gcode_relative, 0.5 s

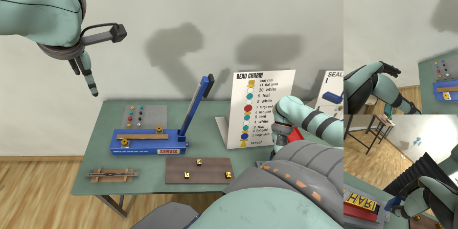R 60 -528 93, -10 7 -99, -57 81 11, 10, tips 13 24 104, 14 55 105, 5 38 52. L 434 -75 426, 0 0 -100, -100 0 0, 81, tips 13 10 103, 18 -89 104, 3 -90 105. Base. Camera 78 -50 661, 52 -40 -76, -59 -81 2

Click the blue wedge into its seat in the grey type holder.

T1 G91 G1 X-7.9 Y-12.5 Z-8.2 A2.8 B-1.0 C18.1 S0.0
T2 G91 G1 X0.3 Y0.1 Z-0.1
